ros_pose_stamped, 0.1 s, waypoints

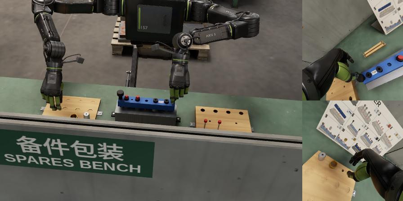R 565 -349 898, 0 0 -100, 100 1 0, 25, tips 15 27 125, 24 67 125, 6 67 125, -10 40 66, -22 39 59. L 538 112 967, 1 -1 -100, -100 0 -1, 21, tips 15 -22 125, 15 -72 125, 6 -44 74, -10 -41 66, -21 -39 60. Base. Camera 1545 74 1869, -73 -3 -68, -8 100 4
right_pose: {position: {x: 0.5647, y: -0.3495, z: 0.8982}, orientation: {x: 0.703, y: 0.711, z: 0.000, w: 0.000}}
right_gripper: {position: 0.0254}
right_thumb: {thumb_x: 0.0149, thumb_y: 0.0266, thumb_z: 0.1245}
right_index: {index_x: 0.0236, index_y: 0.0672, index_z: 0.1253}
right_middle: {middle_x: 0.0062, middle_y: 0.0669, middle_z: 0.1255}
right_ring: {ring_x: -0.0100, ring_y: 0.0400, ring_z: 0.0659}
right_little: {little_x: -0.0216, little_y: 0.0392, little_z: 0.0591}
left_pose: {position: {x: 0.5376, y: 0.1118, z: 0.9666}, orientation: {x: 0.707, y: -0.707, z: 0.005, w: 0.001}}
left_gripper: {position: 0.0212}
left_thumb: {thumb_x: 0.0147, thumb_y: -0.0215, thumb_z: 0.1246}
left_index: {index_x: 0.0149, index_y: -0.0720, index_z: 0.1255}
left_middle: {middle_x: 0.0064, middle_y: -0.0435, middle_z: 0.0740}
left_ring: {ring_x: -0.0097, ring_y: -0.0405, ring_z: 0.0660}
left_little: {little_x: -0.0214, little_y: -0.0393, little_z: 0.0596}
base: {forward: 0.0000, left: 0.0000, turn_left: 0.000}

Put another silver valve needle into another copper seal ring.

right_pose: {position: {x: 0.5645, y: -0.3498, z: 0.8984}, orientation: {x: 0.703, y: 0.711, z: 0.000, w: 0.001}}
right_gripper: {position: 0.0255}
right_thumb: {thumb_x: 0.0152, thumb_y: 0.0262, thumb_z: 0.1245}
right_middle: {middle_x: 0.0062, middle_y: 0.0668, middle_z: 0.1255}
right_ring: {ring_x: -0.0100, ring_y: 0.0399, ring_z: 0.0659}
right_little: {little_x: -0.0213, little_y: 0.0392, little_z: 0.0591}
left_pose: {position: {x: 0.5591, y: 0.2140, z: 0.9666}, orientation: {x: 0.710, y: -0.705, z: 0.003, w: -0.001}}
left_gripper: {position: 0.0211}
left_thumb: {thumb_x: 0.0148, thumb_y: -0.0207, thumb_z: 0.1244}
left_index: {index_x: 0.0148, index_y: -0.0718, index_z: 0.1255}
left_middle: {middle_x: 0.0064, middle_y: -0.0432, middle_z: 0.0738}
left_ring: {ring_x: -0.0097, ring_y: -0.0406, ring_z: 0.0655}
left_little: {little_x: -0.0210, little_y: -0.0384, little_z: 0.0579}
base: {forward: -0.0001, left: 0.0000, turn_left: 0.000}
